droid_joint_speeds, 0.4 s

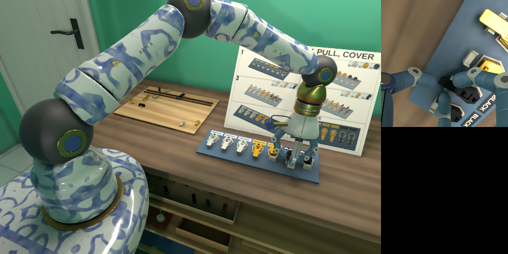R joints 20 60 -48 77 37 68 -71, 402 -397 27, -17 4 -98, 98 1 -17, 25, tips 0 -21 133, 18 10 132, -18 11 132. Torso joints 516. Base. Camera -166 -344 496, 76 33 -57, 39 -92 -2

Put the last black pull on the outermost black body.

[-0.18, -0.20, -0.02, 0.19, -0.09, 0.00, -0.02, 0.81, 0.000, 0.000, 0.000, 0.003, 0.003, 0.000, -0.003, -0.001, -0.002, 0.000, 0.000, 0.000, 0.000]
